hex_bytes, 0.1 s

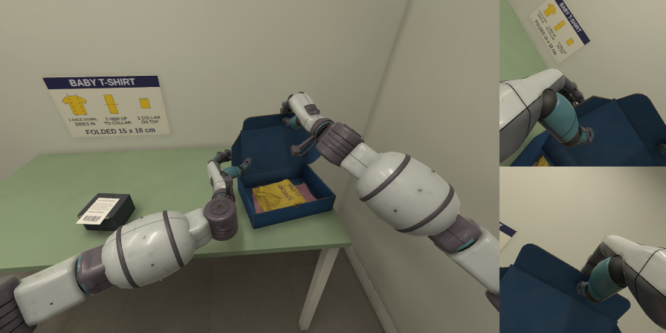R 120 276 687, -25 54 80, -16 -84 52, 0, tips 21 49 152, 27 67 154, 7 66 155. L -38 399 622, 58 0 82, 82 1 -58, 50, tips 22 -23 153, 30 -93 155, 6 -94 154. Base. Head -5 35. Camera 1382, 0 57 82, 100 0 0

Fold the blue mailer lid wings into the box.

7FE7F180B7BC8037FFFFF80080080080080080080080080080080080080080080095C800800800800800800800800800800800800800800
